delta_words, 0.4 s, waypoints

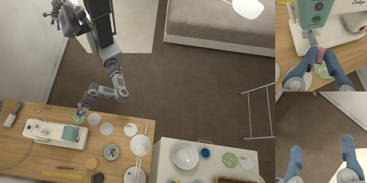R -649 1283 1067, -31 87 -38, -72 5 69, 72. L -387 1343 325, -50 59 -63, -79 0 62, 10. Base. Camera 1570, 3 93 35, 100 -3 0

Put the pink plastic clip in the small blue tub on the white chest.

R right 1 L right 1 close 3 B453537500
